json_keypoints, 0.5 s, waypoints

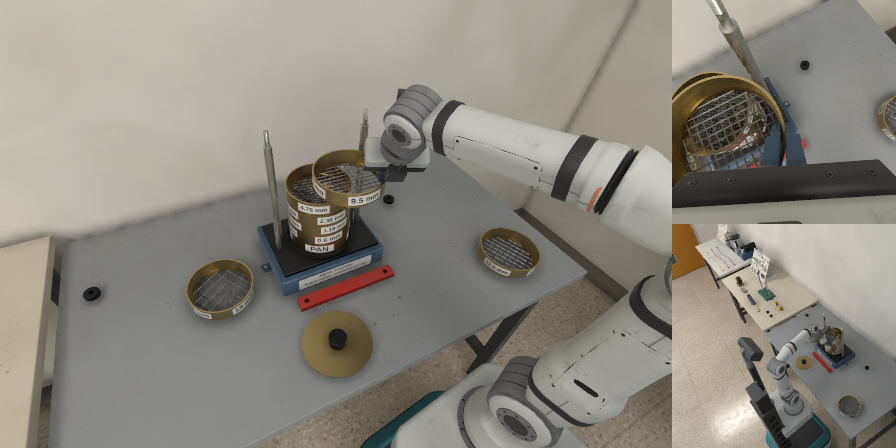R 498 16 1058, 46 -26 -85, -51 -86 -1, 5. Base. Camera 68 422 1489, 59 -40 -70, -53 -85 3
{"arm": {"points": [443.0, 46.9, 1160.3, 504.3, 26.2, 1058.6, 491.7, 4.9, 1058.3]}, "base": [0.0, 0.0, 0.000]}

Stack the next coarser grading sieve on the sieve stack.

{"arm": {"points": [518.7, 76.7, 1133.0, 578.8, 53.7, 1031.2, 568.1, 36.5, 1030.7]}}
